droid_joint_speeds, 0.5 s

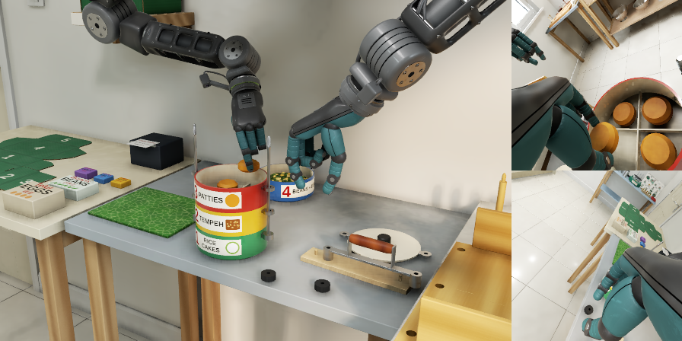R joints -55 92 -59 133 -84 -19 69, -99 -261 1001, 0 0 -100, 0 100 0, 16, tips 15 25 124, 15 69 126, 6 43 74, -10 41 66. L joints 22 32 -91 115 54 -58 -70, 92 -23 942, 7 -12 -99, 81 58 -2, 24, tips 15 -19 125, 15 -73 125, 7 -43 69, -10 -40 61. Torso joints 605. Base. Camera -814 -603 1294, 80 50 -33, 53 -85 0

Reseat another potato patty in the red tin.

[0.00, 0.00, 0.00, 0.00, 0.00, 0.00, 0.00, 0.83, 0.000, 0.000, 0.000, 0.000, 0.000, 0.000, 0.000, 0.000, 0.000, 0.000, 0.000, 0.000, -0.16, 0.01, 0.05, -0.12, -0.21, 0.23, 0.21, 0.90, 0.000, 0.000, 0.000, 0.000, 0.000, 0.000, 0.000, 0.000, 0.000, 0.000, 0.000, 0.000, 0.000, 0.000, 0.000, 0.000]
